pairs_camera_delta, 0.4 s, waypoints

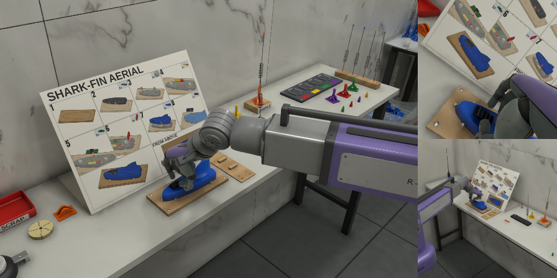R -76 109 923, -6 85 52, -66 -42 62, 7, tips 17 29 104, 18 66 105, 6 36 86, -9 31 78, -18 32 68. Base. Camera 629, 0 -84 -54

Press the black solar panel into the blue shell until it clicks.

position x=+1 y=-4 z=-4 rotation rx=+1.3 ry=+0.5 rz=-3.1 thumb thumb_x=+0 thumb_y=+0 thumb_z=+0 index index_x=+0 index_y=+0 index_z=+0 middle middle_x=+0 middle_y=+0 middle_z=+0 ring ring_x=+0 ring_y=+0 ring_z=+0 little little_x=+0 little_y=+1 little_z=+3 | base forward=+0 left=+0 turn_left=+0.0
